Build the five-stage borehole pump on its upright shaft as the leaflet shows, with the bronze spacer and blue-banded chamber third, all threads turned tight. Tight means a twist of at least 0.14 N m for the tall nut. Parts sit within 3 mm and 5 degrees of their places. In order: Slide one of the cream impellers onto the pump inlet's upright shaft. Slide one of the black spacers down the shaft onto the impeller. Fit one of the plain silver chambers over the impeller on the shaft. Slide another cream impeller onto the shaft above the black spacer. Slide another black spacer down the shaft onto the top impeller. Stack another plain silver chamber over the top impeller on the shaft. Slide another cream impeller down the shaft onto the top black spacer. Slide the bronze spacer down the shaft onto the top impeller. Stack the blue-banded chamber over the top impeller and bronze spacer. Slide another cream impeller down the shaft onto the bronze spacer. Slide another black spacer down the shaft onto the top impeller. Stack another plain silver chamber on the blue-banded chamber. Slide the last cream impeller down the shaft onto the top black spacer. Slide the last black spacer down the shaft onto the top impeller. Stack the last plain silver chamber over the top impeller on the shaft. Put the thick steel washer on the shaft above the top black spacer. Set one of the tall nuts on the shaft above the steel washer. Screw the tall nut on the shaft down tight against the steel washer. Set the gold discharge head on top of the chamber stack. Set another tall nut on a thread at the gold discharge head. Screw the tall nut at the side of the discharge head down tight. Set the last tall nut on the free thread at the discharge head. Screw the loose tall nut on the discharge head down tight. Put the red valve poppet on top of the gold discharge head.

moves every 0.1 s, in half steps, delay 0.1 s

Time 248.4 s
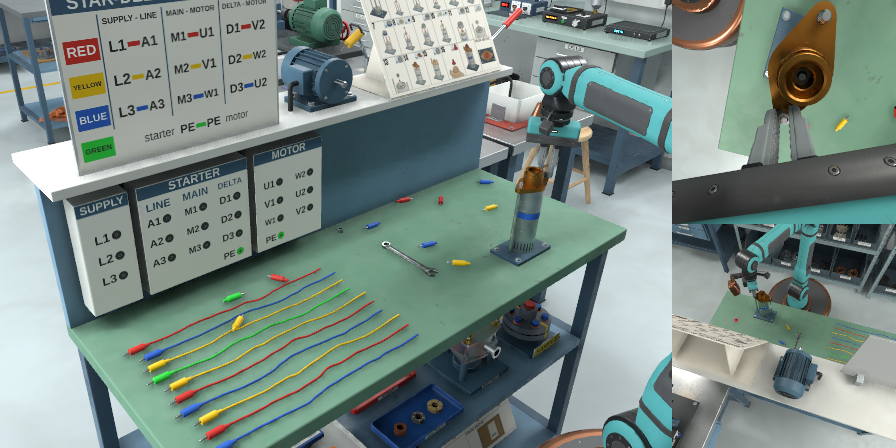C528 R623652595500600500408500540012

R500496500500626500500
R500496500500626500500
R500496498500628500500
R500496498500628500500
R500496498500628500500
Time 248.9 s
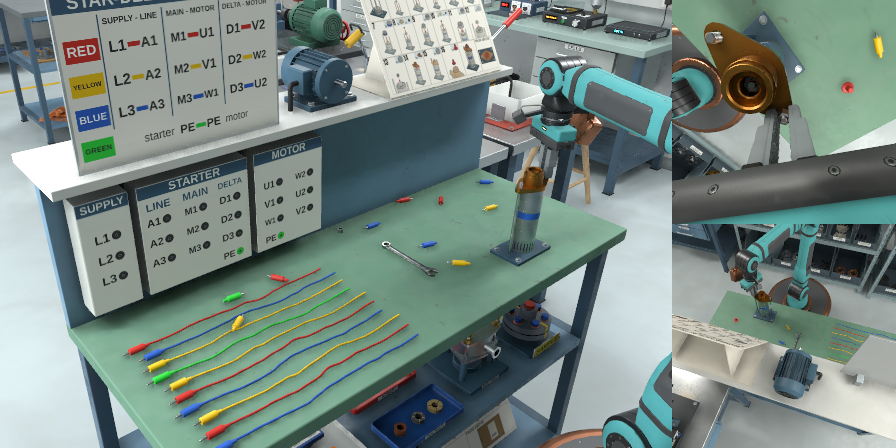C528 R623652595500600500484500599012

R502496498500626500500
R502496498500618500500
R500496498500582500500
R500496498500540500500
hold
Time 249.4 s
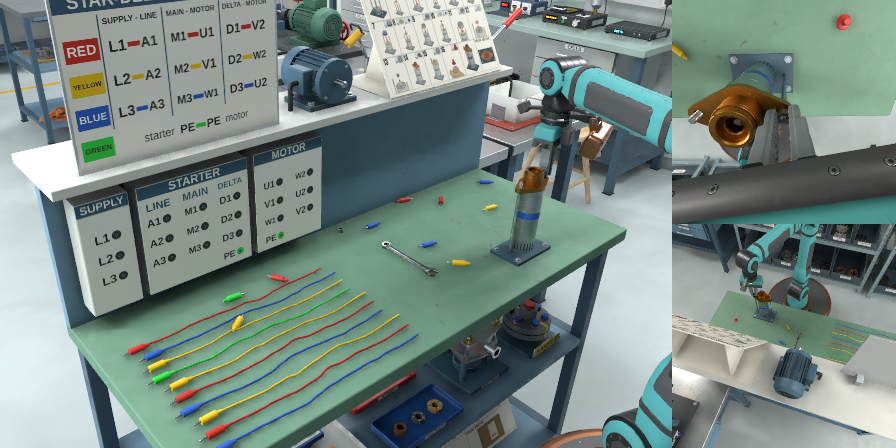C528 R623652595500600500564500577012

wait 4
R500494498
hold
hold
R500494498500500500510
R500494498500490500508
R500496498500454500500
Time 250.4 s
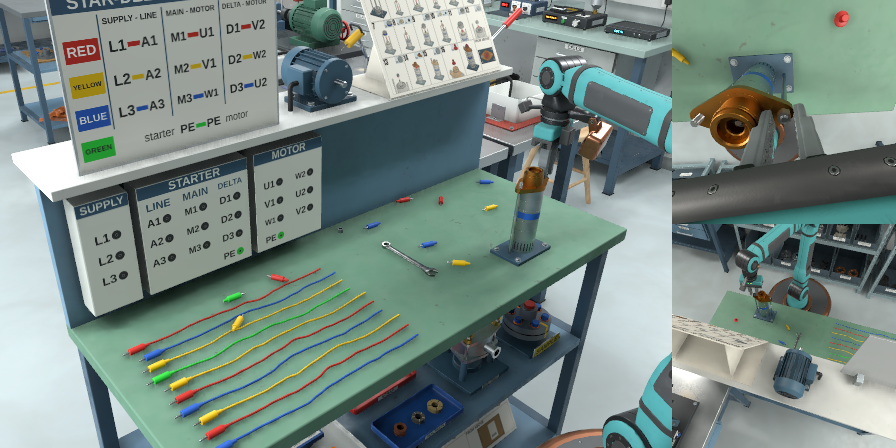C528 R623651595500600500565500576022

R500498498500412500500
R500498498500384500500
R502498498500374500500
R502498498500372500500
R502498496500372500500
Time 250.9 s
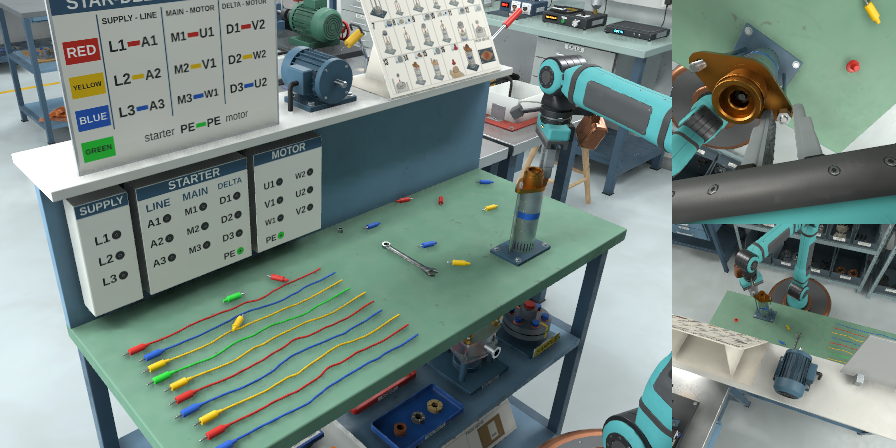C528 R623651595500600500496500600020

R500498496502374500500
R500498498502374500500
R500498498502374500500
R502498498500372500500
R502498498500372500500
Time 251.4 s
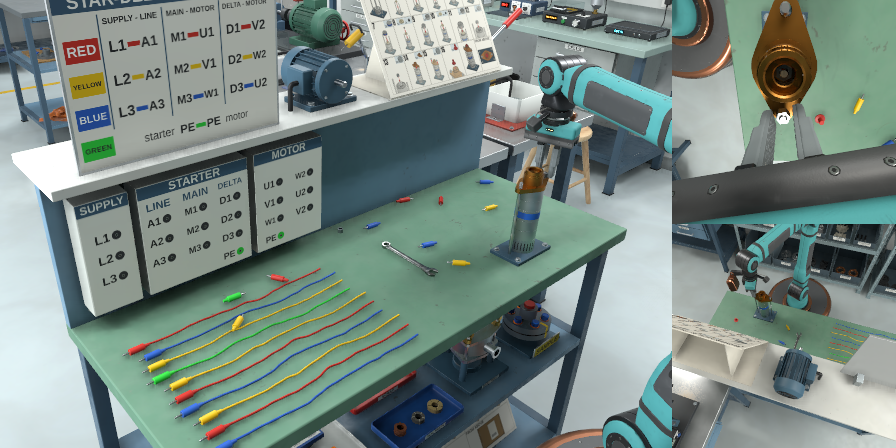C528 R623651595500600500414500550020

R502498498500374500500
R500498498500374500500
R500498498500374500500
R500498498500372500500
R502498498500372500500
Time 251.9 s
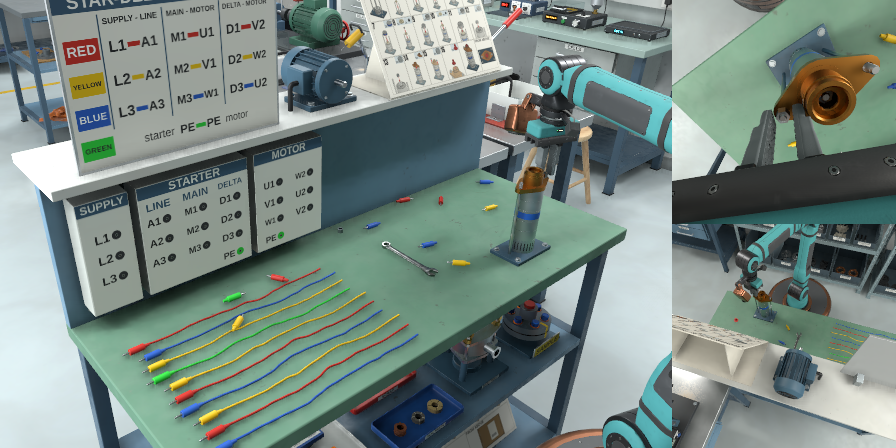C528 R623651595500600500411500454020

R502498498500372502500
R502498498500374502500
R500498498500374500500
R500498498500374500500
R500498498500372500500
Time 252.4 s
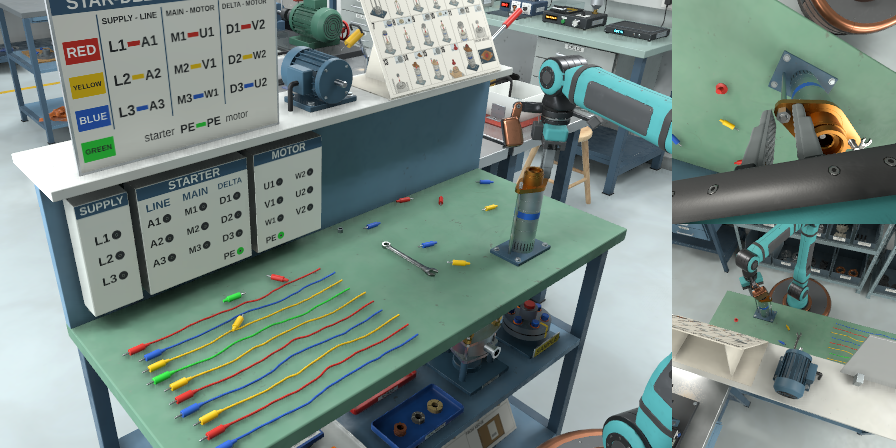C528 R623651595500600500491500400020

R502498498500372500500
R502498498500374500500
R500498498500374498500
R500498500500374498500
R500498498500380498500
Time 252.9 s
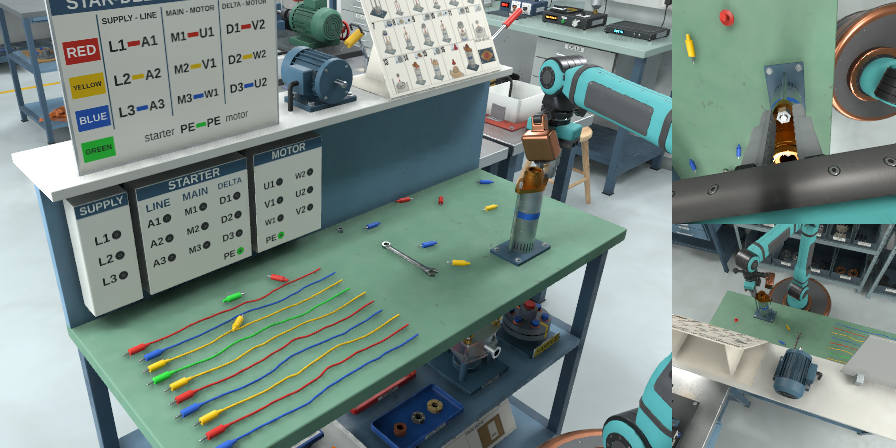C528 R623651595500600500579500439020

R500498498500418500500
R500498498500460500487
hold
R500498500500508500500
R500498500500548500500
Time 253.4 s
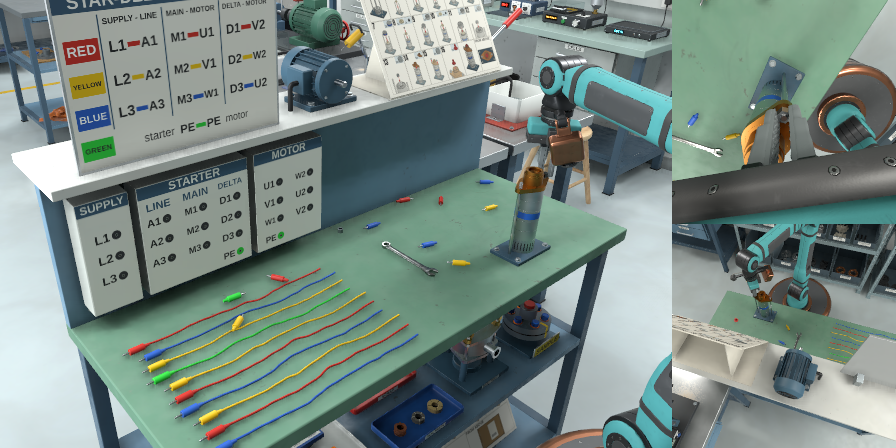C528 R623651595500600500598500482012

R500498500500590500500
R500498498500618500500
R500498498500626500500
R500498498500628500500
R500498498500628500500
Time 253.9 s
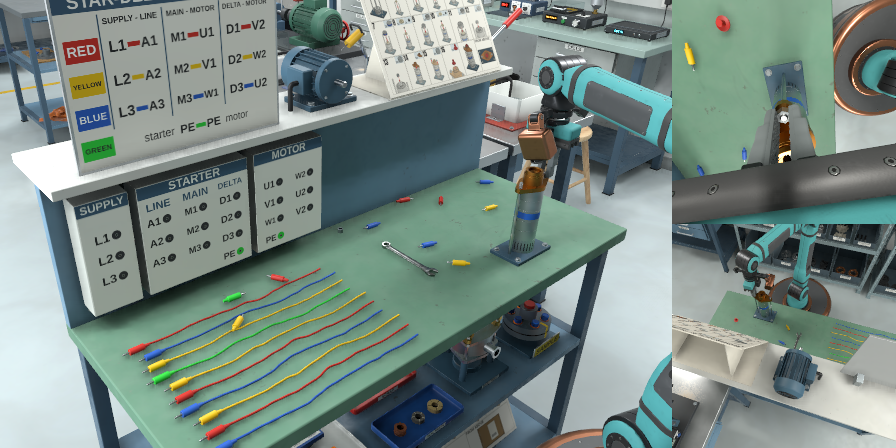C528 R623651595500600500560500420012

R500498498502628502500
R500498498502628500500
R500498498502628500500
R500498498502626500500
R500498498502626500500
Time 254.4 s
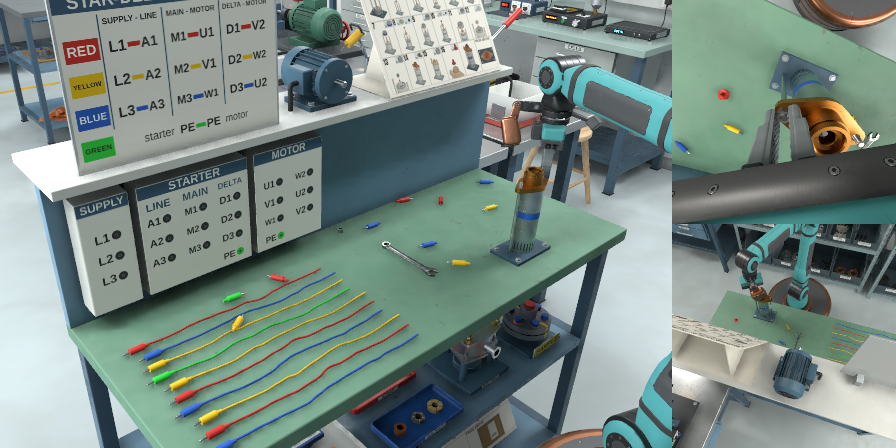C528 R623652595500600500464500407012

R500498498502626500500
R500496498502628500500
R500496498502628500500
R500496498502628500500
R500496496502626500500
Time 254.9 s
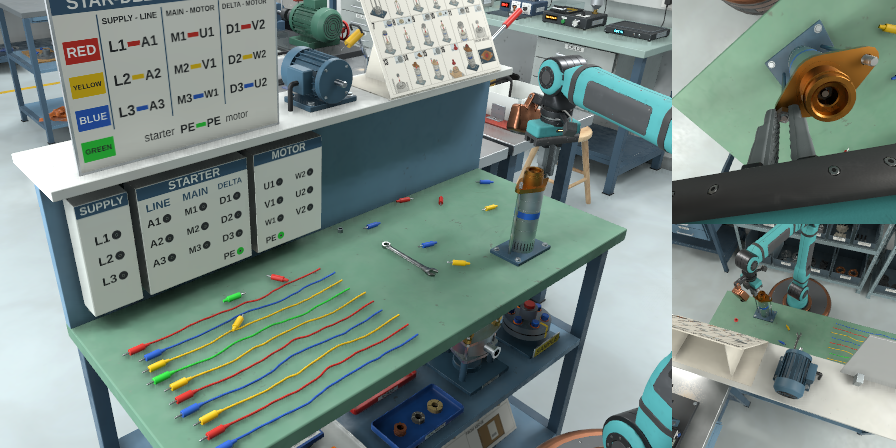C528 R623652595500600500402500481012

R500496496502626500500
R500496496500626500500
R498496496500626500500
R498496498500628500500
R498496498500628500500
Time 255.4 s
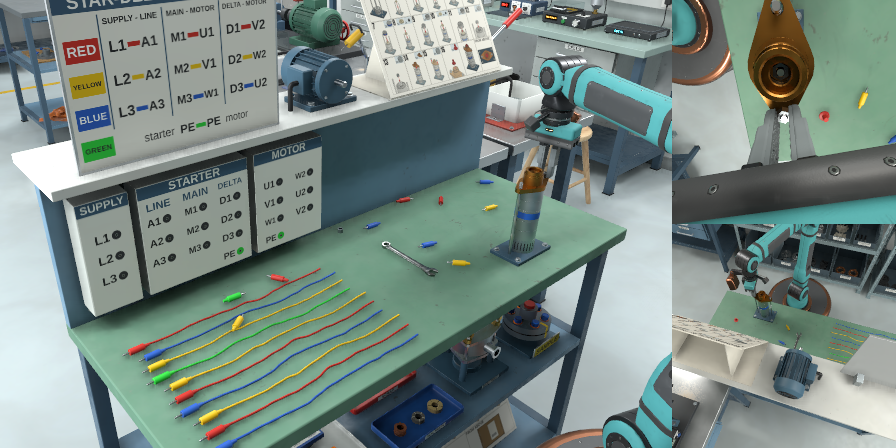C528 R623652595500600500438500579012

R498496498500628500500
R498496498500626500500
R498496498500626500500
R498496498500626500500
R498496498500620502500
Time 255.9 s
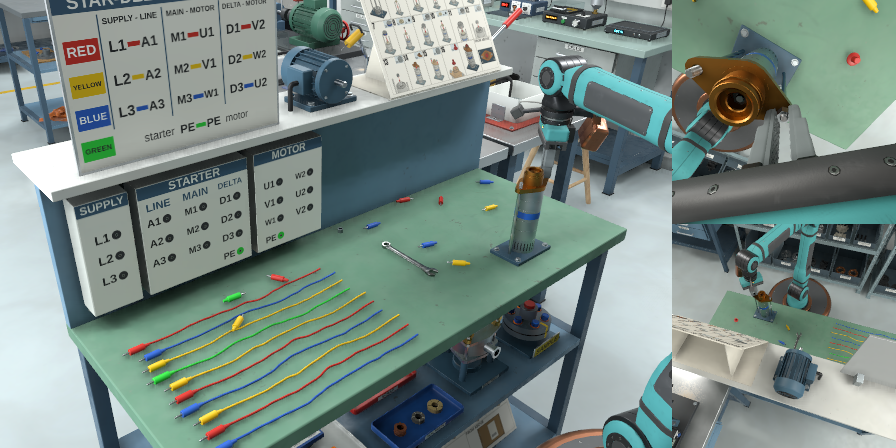C528 R623652595500600500524500597012

R498496498500582502500
R498496498500540502500
hold
hold
hold
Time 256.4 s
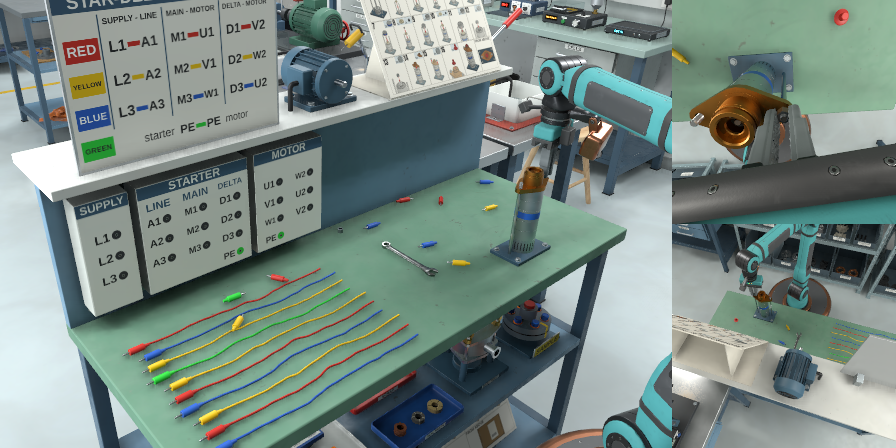C528 R623652595500600500565500576012

R498496498500498500510
R498496498500490500508
R500496498500454500500
R502498498500416502500
R502498498500390502500
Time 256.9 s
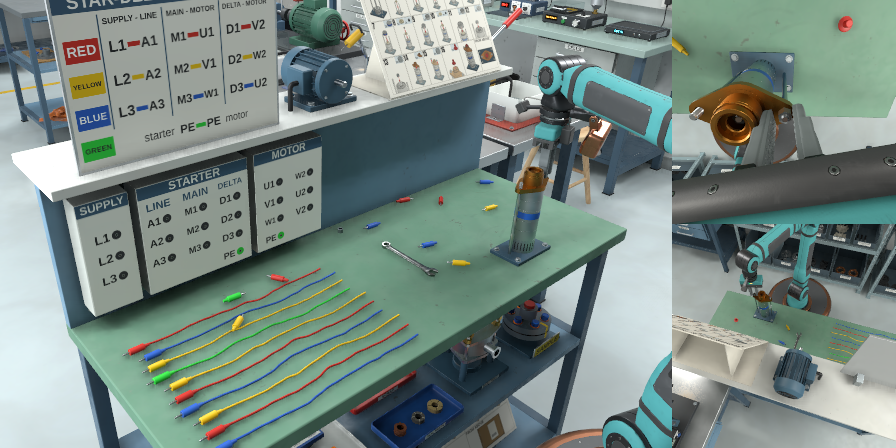C528 R623651595500600500552500585020

R500498498500382500500
R500498498502380500500
R500498498502380500500
R502498498502380500500
R502498498500380500500
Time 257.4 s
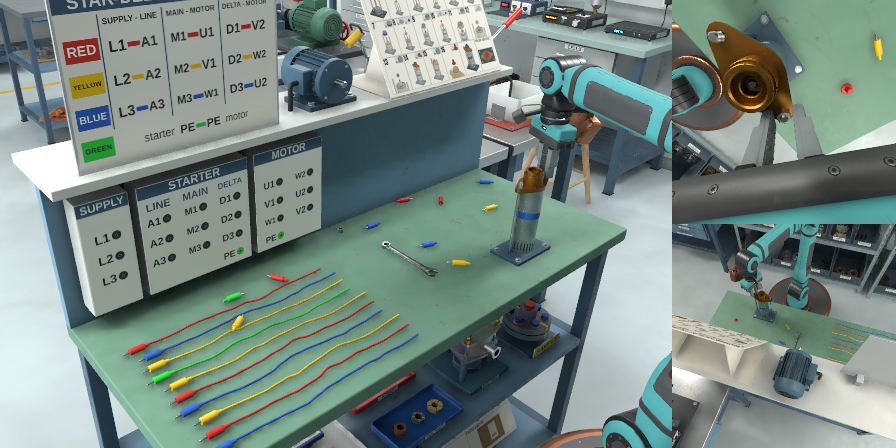C528 R623651595500600500463500593020

R500498498500380500500
R500498498500380500500
R500498498502380500500
R502498498500380500500
R502498498500380500500
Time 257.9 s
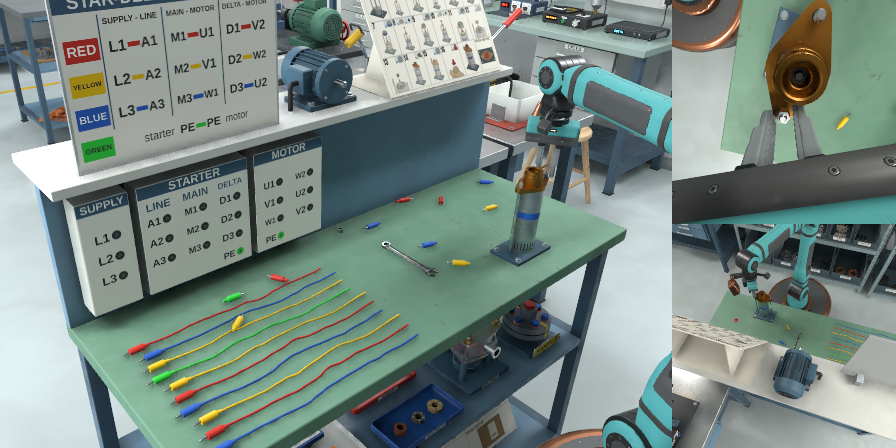C528 R623651595500600500403500524020

R502498498500380500500
R500498498500380502500
R500498498500380502500
R500498498500380500500
R502498498500380500500
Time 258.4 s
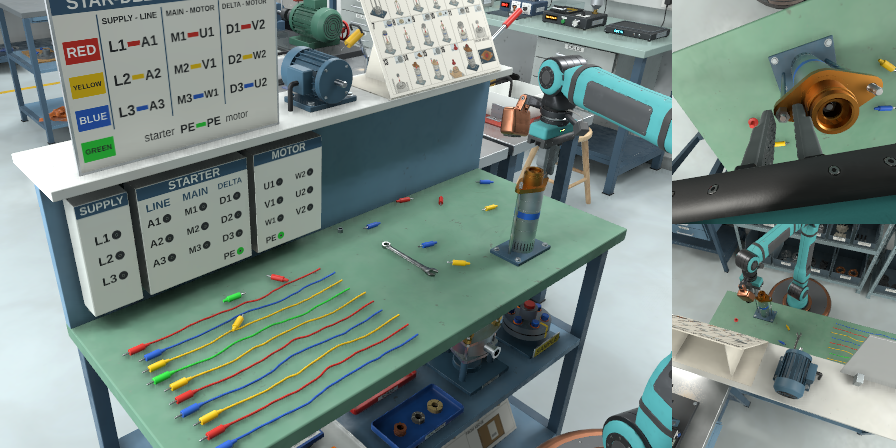C528 R623651595500600500424500435020

R502498498500380500500
R502498498500380500500
R500498498500380500500
R500498498500388500500
R500498498500422500500
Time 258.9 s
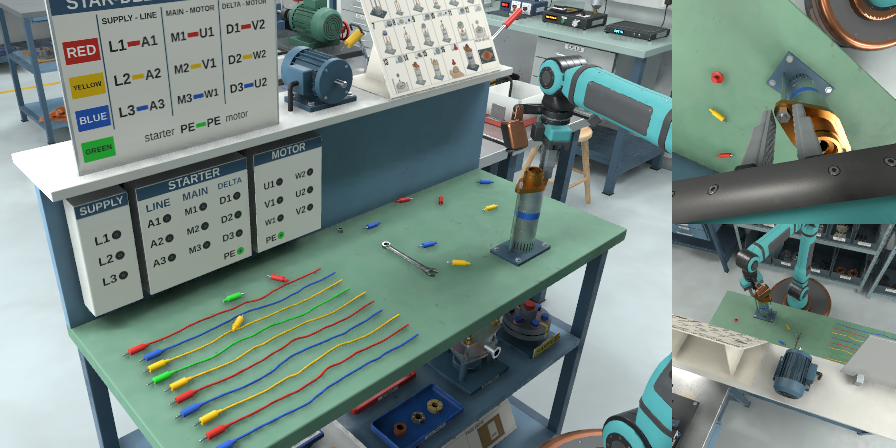C528 R623651595500600500509500400020

R500498498500462500488
R500498498500492500500
R500498498500510500500
R502498498500550500500
R502498498500590500500
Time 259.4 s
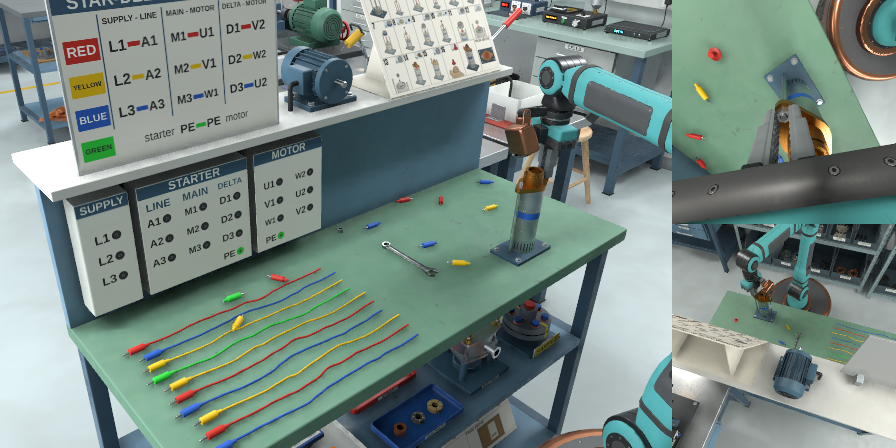C528 R623652595500600500529500404012

R502498498500620500500
R502498498500630500500
R500498498500632500500
R500496498500630500500
R500496496500630500500
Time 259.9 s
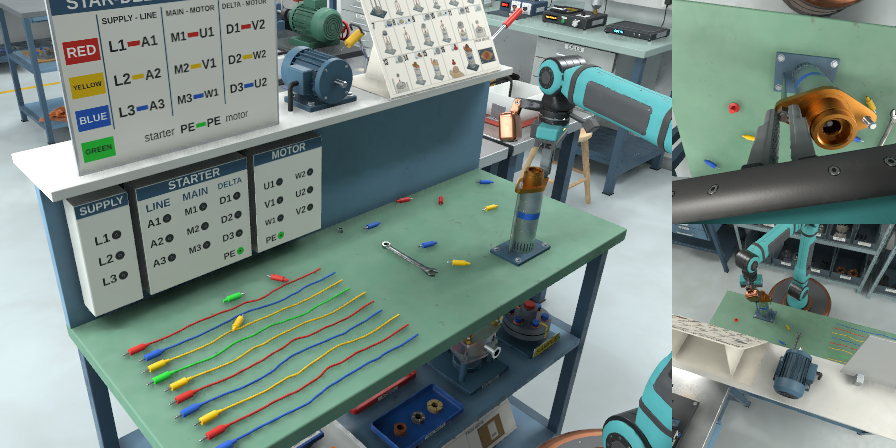C528 R623652595500600500440500420012

R500496496500630500500
R500496496502632500500
R500496496502632500500
R500496496500630500500
R500496496500630500500
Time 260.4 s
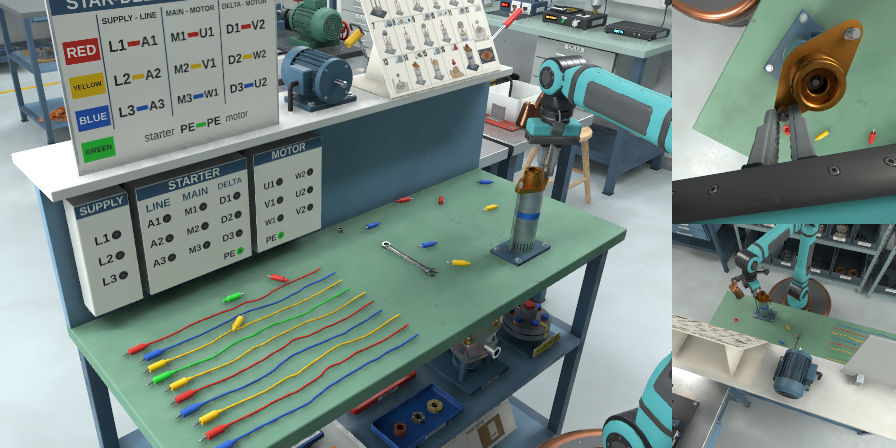C528 R623652595500600500401500511012

R500496496500630500500
R498496496500632500500
R498496496500632500500
R498496496500632500500
R498496498500630500500
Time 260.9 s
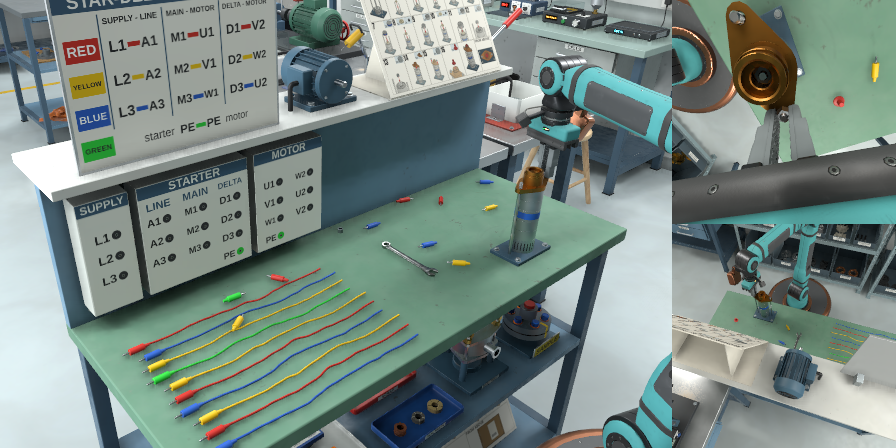C528 R623652595500600500469500595012

R498496498500630500500
R498496498500630502500
R498496498500624502500
R498496498500586502500
hold
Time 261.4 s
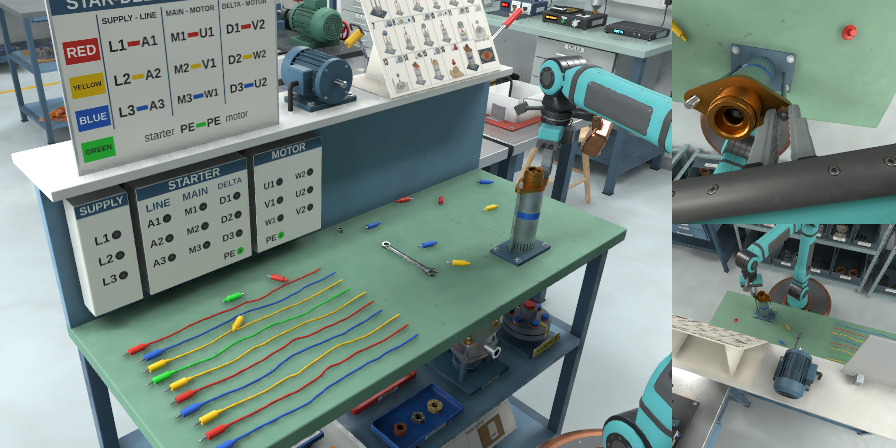C528 R623652595500600500555500584012

hold
hold
R498496500502500500500
hold
hold
R498496500500498500510
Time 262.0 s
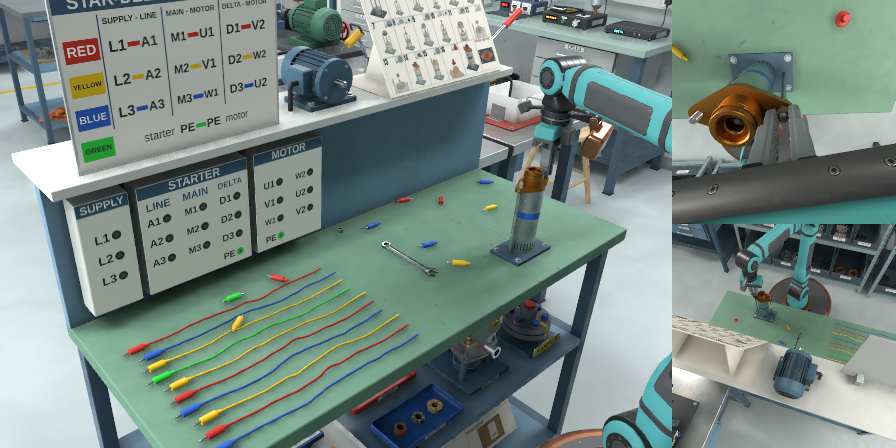C528 R623652595500600500563500578012

R498496500500498500508
hold
hold
R502492496
R500472496
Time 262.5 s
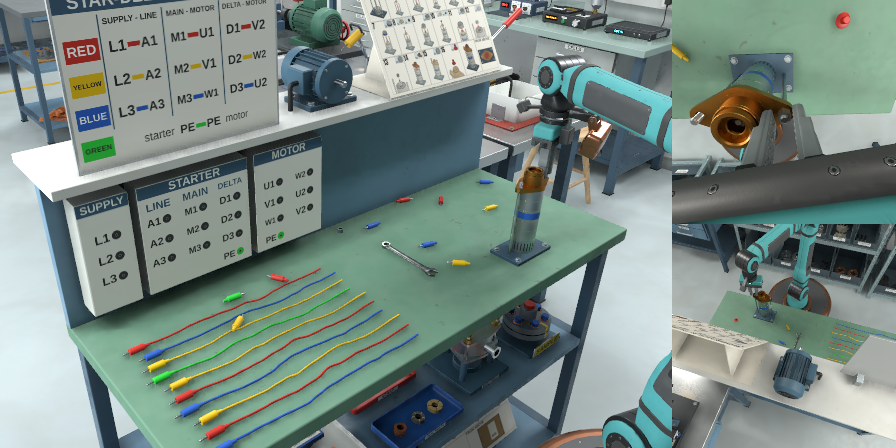C528 R623651595500600500563500578020

R500448498
R494432498502500502500
R482432501
R446452504504496506500
R410476509506494508500
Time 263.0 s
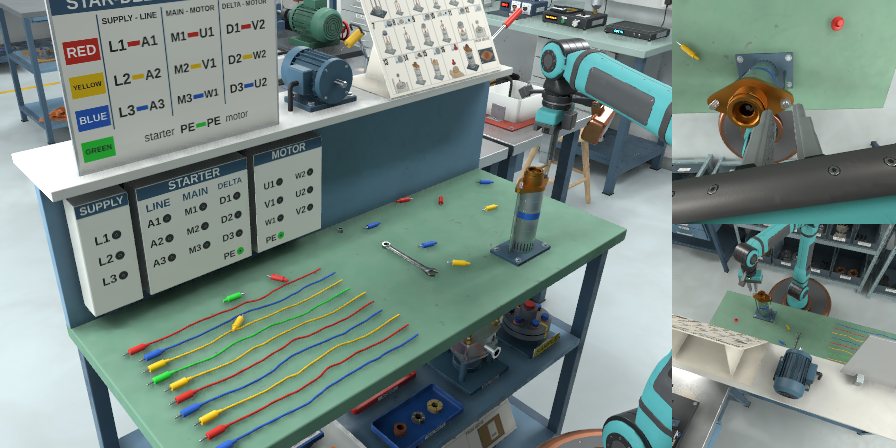C528 R621640595499600501563500578020

R382494510510492512500
R374502512510492514500
R372510510510492514500
R372520510510492514500
R374532510510490514500
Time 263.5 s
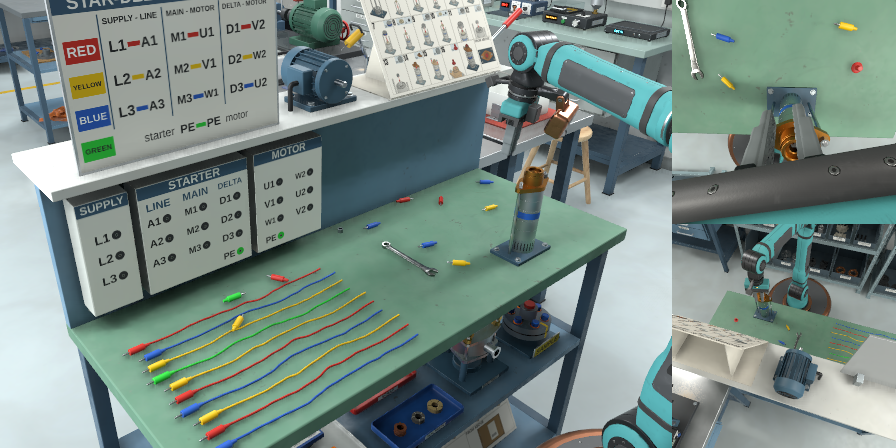C528 R597639598492599506558500581020

R378542510509490516503
R382552508509492516500
R386560506509492516500
R388564504507492516500
R388566506508492514500
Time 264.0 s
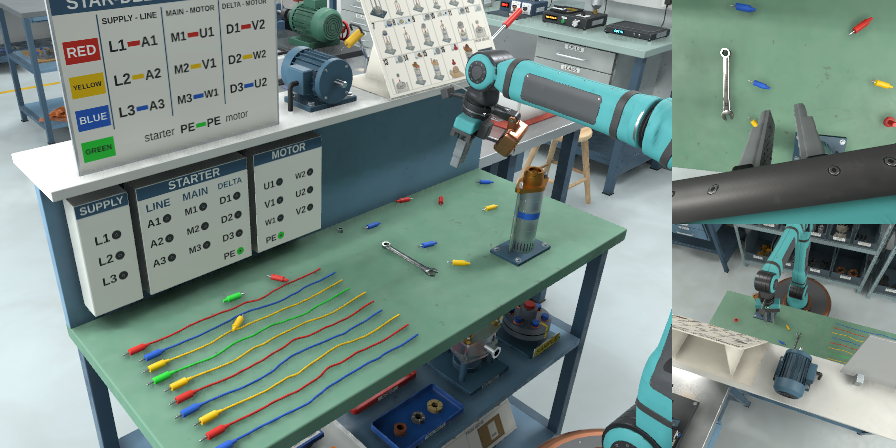C528 R570649601481597513553499585023

R388566506508492514500
R388566506508492514503
R390566504507492516500
R390566506507492516500
R390566506507490516500
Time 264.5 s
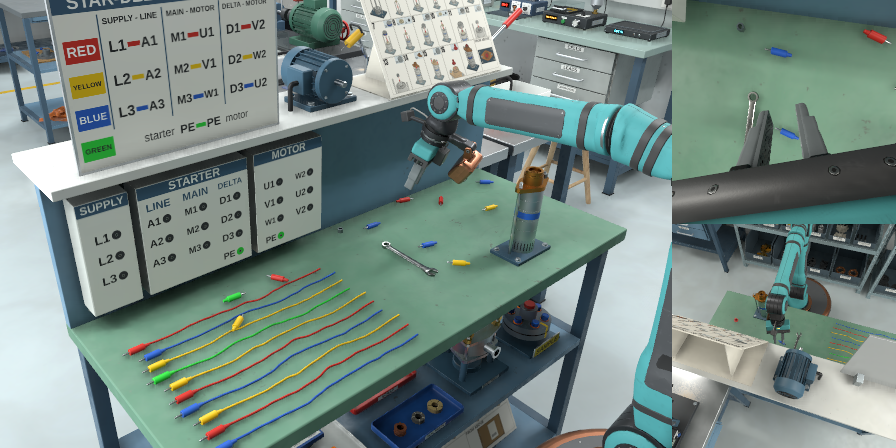C528 R544664602470594516548500588026

R390566506508490514503
R392564506508492514500
R396562507508494514500
R408554511506494512500
R421546515
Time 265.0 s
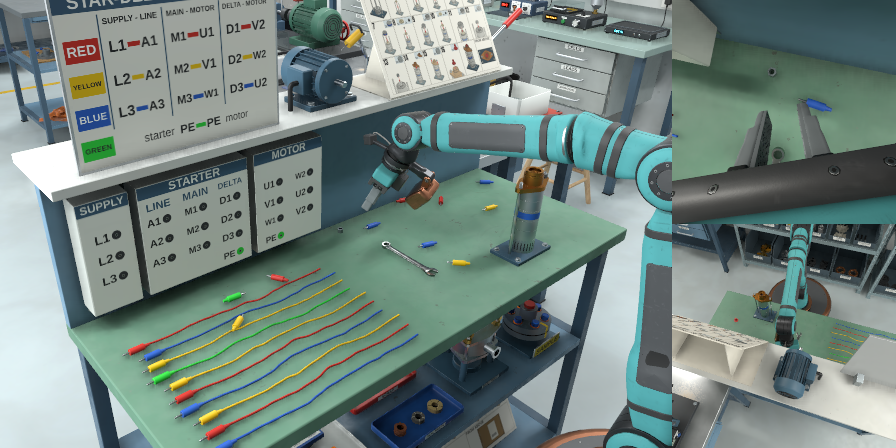C528 R519679604459589519542500591029

R435536520
R447530520
R466516513500500502500
hold
hold
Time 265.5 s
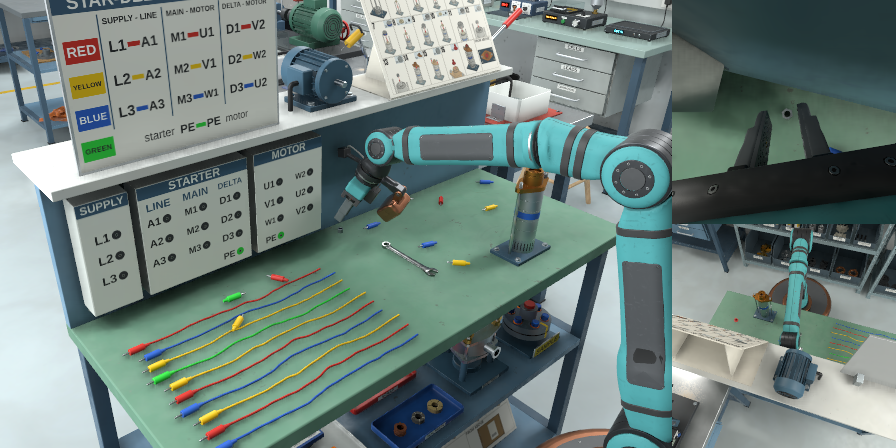C528 R504688608456588519540500592029

hold
hold
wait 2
R504498500
R504500500
hold
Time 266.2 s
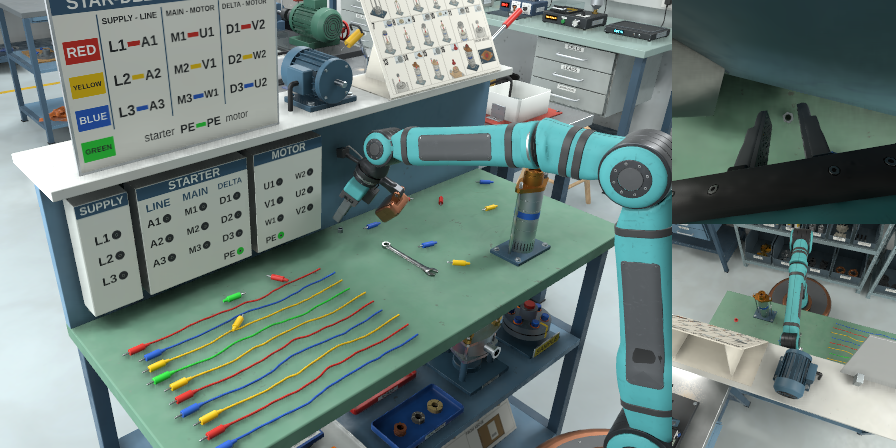C528 R504688609456588519540500592029

R504498500
hold
hold
hold
R500514500
R500532500500502502500
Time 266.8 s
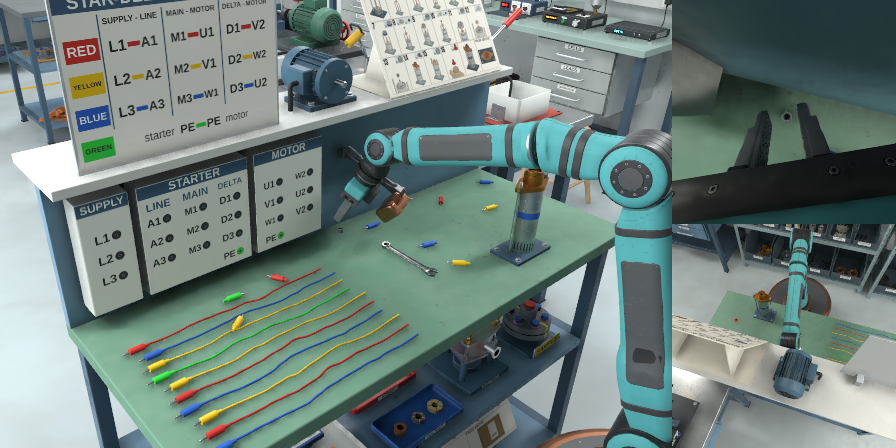C528 R504688609456588519540500592029

R500540500
R500532498
R502524498502502500500
R502520498
R502512500
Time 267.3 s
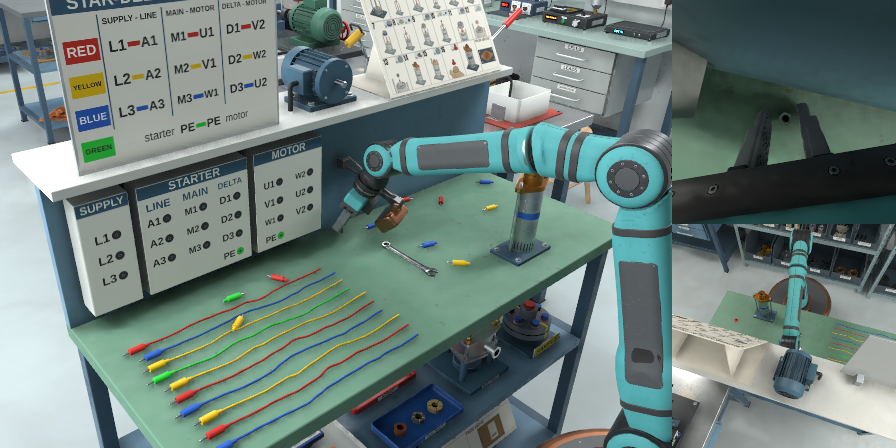C528 R504695609455587520541500591029

hold
R502498500
R502496500500500500479
hold
hold
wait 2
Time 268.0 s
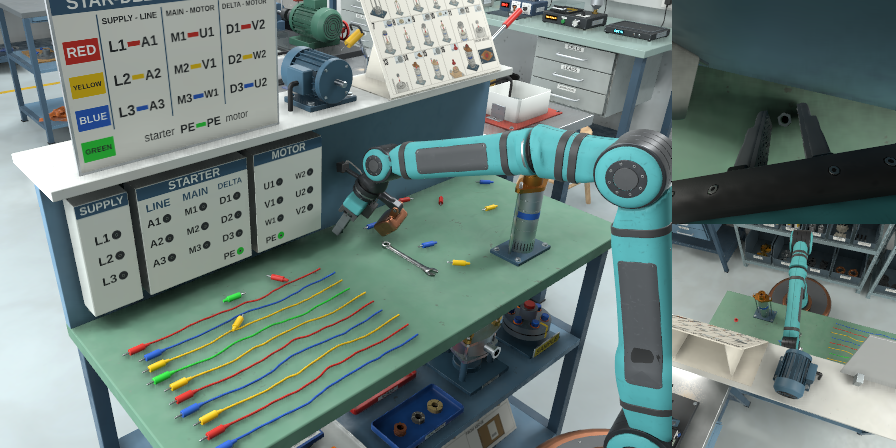C528 R504697609456587521542500591029

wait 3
R502496498500500500495
hold
hold
R520468497500504500504
R538440495500510500500
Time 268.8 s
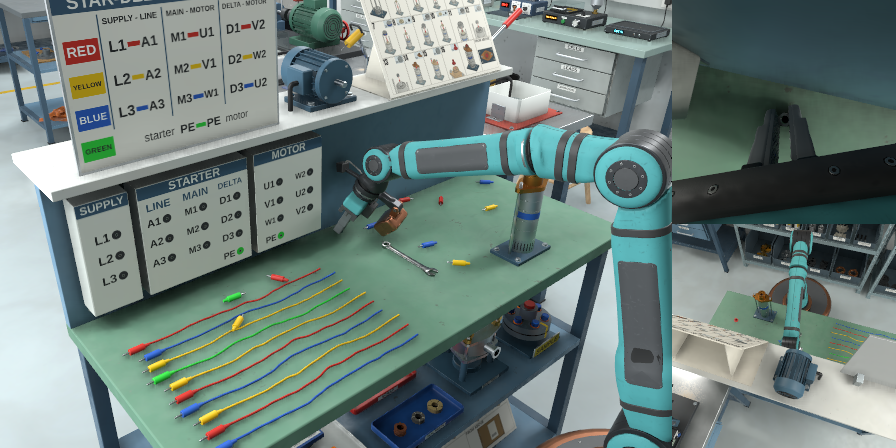C528 R504697609456587521542499591012

R562414490500514502500
R578410487500516500500
R595416483500516500500
R607424482500516500500
R613434480500514500500
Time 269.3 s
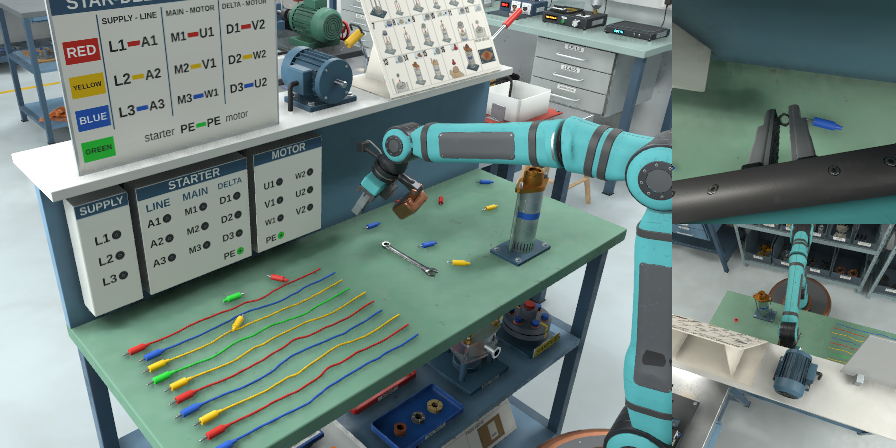C528 R517681606458587525550500586012

R615436478500514500500
R615438478500514498500
R615436478500514498500
R613438478500514498500
R613438478500514500500
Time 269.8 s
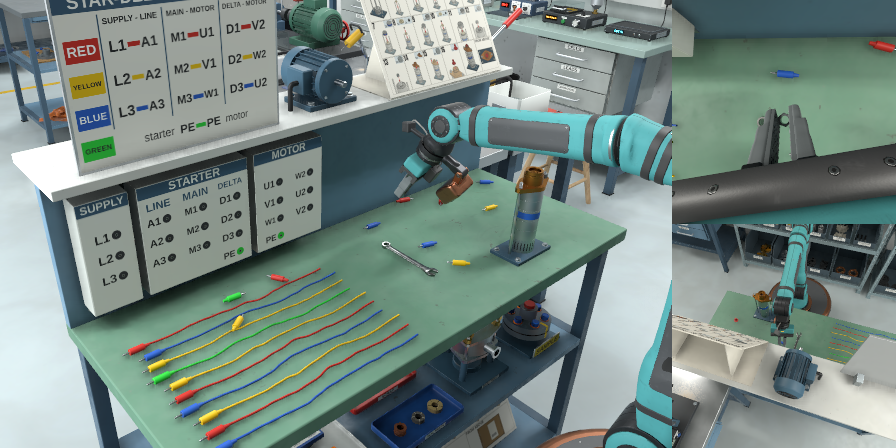C528 R543667602461587530560500580012

R613438478500514500500
R615438478500514498500
R615438478500514498500
R615438478500514498500
R615438478500514500500
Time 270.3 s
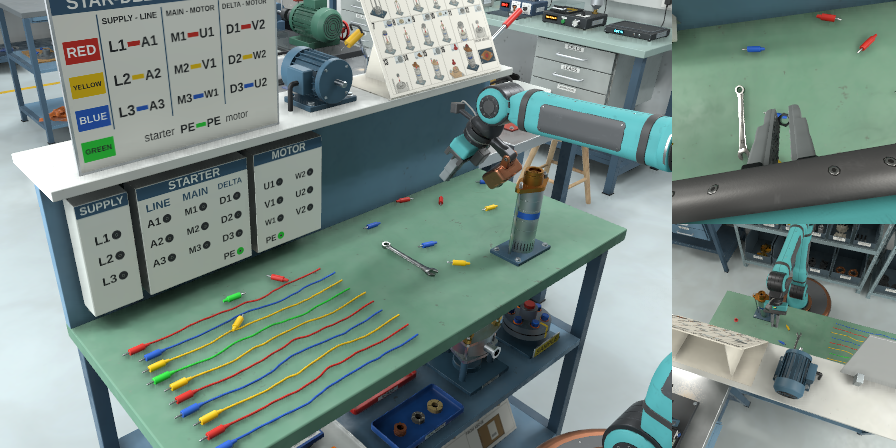C528 R568653596464587534568500573012

R615438476500514500500
R615440474500514500500
R609450468500512498500
R586486451500508498500
R560522440
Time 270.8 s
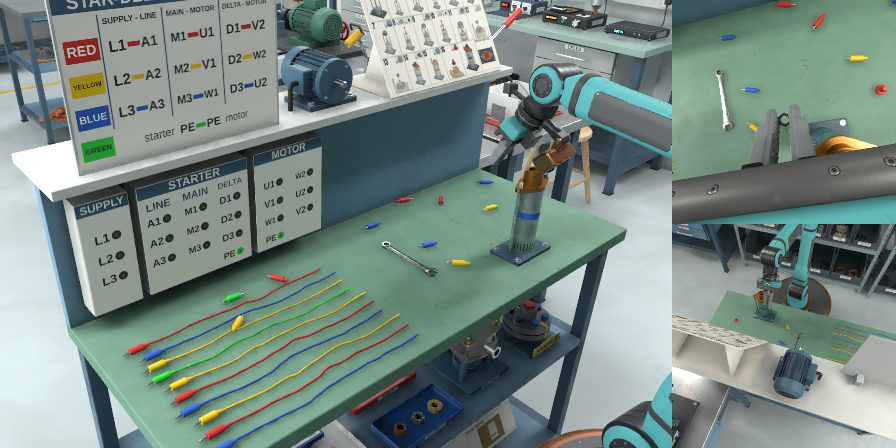C528 R594640591467587537575500566012

R544540447
R535532467500502500500
R525518485
hold
hold
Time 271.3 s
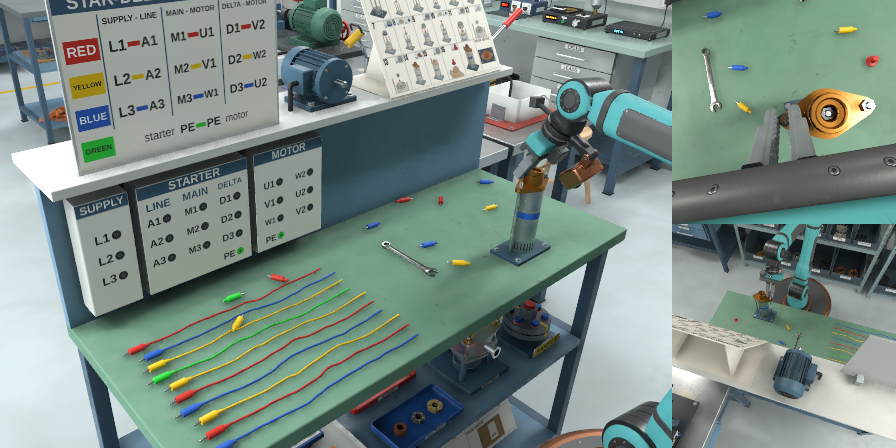C528 R605646581468587538577500564012

hold
hold
hold
R500498500
hold
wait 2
